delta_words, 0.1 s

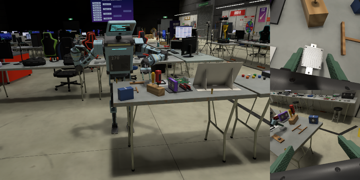R -558 255 2197, 59 36 -72, -72 -18 -68, 110. L 108 526 2032, 5 74 -67, -100 -1 -9, 59. Base. Camera 611, -1 30 95, 100 2 0

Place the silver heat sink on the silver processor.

R right 0 L right 2 down 5 near 3 tipaway 0 open 19 B500500500
